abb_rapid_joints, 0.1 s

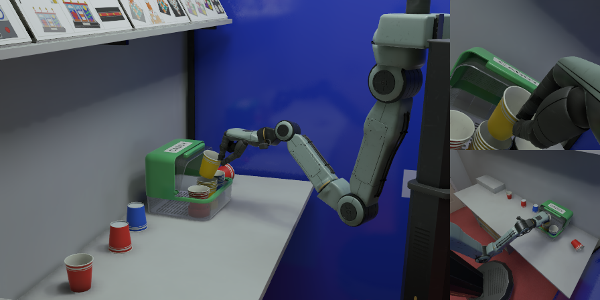R joints -4 7 123 21 -62 -12, 656 138 187, 49 27 -83, 79 26 55, 0, tips 20 46 149, 23 60 150, 8 54 75, -13 52 67. Torso joints 652. Base. Camera -827 1387 742, 74 -63 -26, -65 -76 1
MoveAbsJ [-3.9,7.2,122.9,20.7,-62.2,-11.6], vmax, fine, tool0;
g_MoveTo 0.0;
Set_thumb [19.7,46.1,148.9];
Set_index [23.3,59.8,149.6];
Set_middle [8.4,54.2,75.3];
Set_ring [-13.3,52.2,66.9];
Set_torso [651.5];
Set_base [0.0,0.0,0.0];

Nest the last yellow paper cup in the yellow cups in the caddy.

MoveAbsJ [-4.1,8.2,120.9,20.0,-64.5,-11.8], vmax, fine, tool0;
g_MoveTo 0.3;
Set_thumb [21.7,58.6,144.9];
Set_index [23.8,54.9,147.6];
Set_middle [8.4,53.4,76.0];
Set_ring [-13.3,52.2,67.0];
